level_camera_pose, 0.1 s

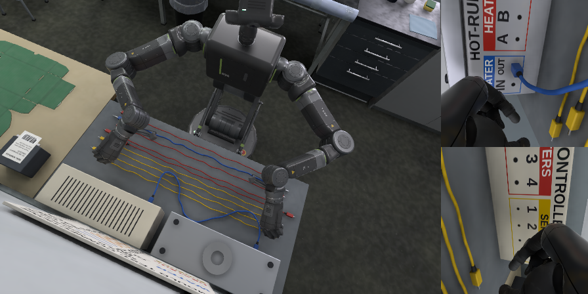R -354 882 348, -71 70 10, -14 0 -99, 10, tips 16 29 124, 15 64 125, 6 44 74, -10 40 65, -21 39 60. L 307 883 73, 54 69 -48, 60 8 80, 10, tips 15 -29 125, 15 -65 125, 6 -43 74, -10 -40 66, -21 -39 59. Base. Camera 951, 11 90 41, 99 -12 0
R412721337429570510486500401010t500500500i500500500m500500500r500500500l500500500 L577721268554569452560508580010t500500500i500500500m500500500r500500500l500500500 B500500500

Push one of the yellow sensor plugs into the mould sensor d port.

R409725337434571524466500406011i500499500l501500499 L577725267562570464542510590010i500501500
